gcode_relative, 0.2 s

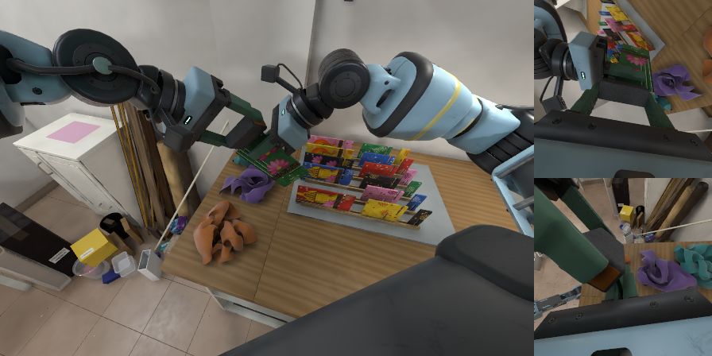R 509 -119 233, 27 62 -74, 91 -41 0, 4. L 508 -93 296, 13 -78 -61, 27 62 -73, 74. Base. Camera 189 -28 507, 64 -23 -73, -34 -94 0

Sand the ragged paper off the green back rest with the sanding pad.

T1 G91 G1 X0.0 Y0.0 Z0.0 A0.0 B0.0 C0.0 S0.3
T2 G91 G1 X7.8 Y17.5 Z-20.6 A0.0 B0.0 C0.0 S64.0
